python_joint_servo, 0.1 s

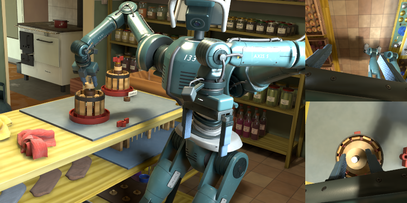R joints 22 123 -46 122 -85 86 156, 179 -542 983, -41 -29 -86, -58 81 0, 44. L joints -20 117 26 96 115 -91 17, 410 430 1100, 0 0 -100, 0 -100 0, 110. Torso joints 388. Base. Camera 1024 998 1446, -60 -75 -29, -79 61 6
right.servo_j([0.391, 2.145, -0.803, 2.132, -1.489, 1.505, 2.728])
right.gripper.move(0.044)
left.servo_j([-0.355, 2.037, 0.461, 1.682, 2.011, -1.585, 0.304])
left.gripper.move(0.110)
torso.move(0.388)
base.move(0.000, 0.000, 0.000)

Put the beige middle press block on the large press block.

right.servo_j([0.376, 2.121, -0.823, 2.132, -1.518, 1.479, 2.750])
right.gripper.move(0.034)
